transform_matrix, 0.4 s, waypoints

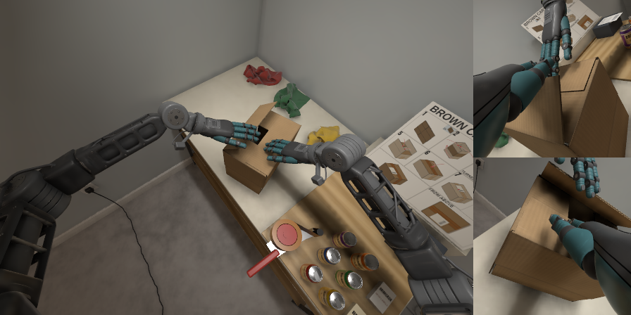R 528 -117 1007, -3 -5 -100, 58 81 -6, 30, tips 56 104 74, 27 144 97, 4 154 102, -18 145 97. L 562 95 1033, 7 -25 -97, -27 93 -26, 29, tips 55 -104 75, 27 -143 97, 4 -152 103, -19 -146 97. Base. Head 10 62. Camera 224 11 1598, 46 8 -88, 17 -98 0
right matrix: -0.813 0.582 -0.031 0.528 0.582 0.811 -0.053 -0.117 -0.006 -0.061 -0.998 1.007; gripper: 0.030; thumb: 0.056 0.104 0.074; index: 0.027 0.144 0.097; middle: 0.004 0.154 0.102; ring: -0.018 0.145 0.097
left matrix: -0.961 -0.267 0.067 0.562 -0.275 0.929 -0.246 0.095 0.003 -0.255 -0.967 1.033; gripper: 0.029; thumb: 0.055 -0.104 0.075; index: 0.027 -0.143 0.097; middle: 0.004 -0.152 0.103; ring: -0.019 -0.146 0.097
base: 0.000 0.000 0.000
head: 0.174 1.082

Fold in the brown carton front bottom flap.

right matrix: -0.809 0.583 -0.078 0.524 0.588 0.802 -0.100 -0.121 0.004 -0.126 -0.992 0.997; gripper: 0.015; thumb: 0.055 0.104 0.074; index: 0.027 0.143 0.097; middle: 0.002 0.138 0.115; ring: -0.018 0.146 0.097
left matrix: -0.962 -0.261 0.074 0.552 -0.271 0.925 -0.264 0.084 0.001 -0.275 -0.962 0.995; middle: 0.004 -0.153 0.101; ring: -0.018 -0.146 0.096
